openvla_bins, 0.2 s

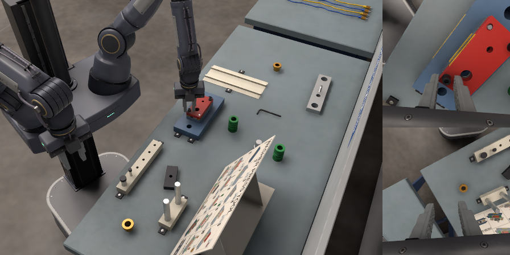R -305 85 1031, 0 67 74, 77 -48 43, 35. L -7 -75 1538, 0 67 74, 100 -5 5, 22. Base. Camera 1165, 0 -68 -74

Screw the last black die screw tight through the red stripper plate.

128 128 128 128 128 128 82 128 128 129 128 69 64 51 128 128 128
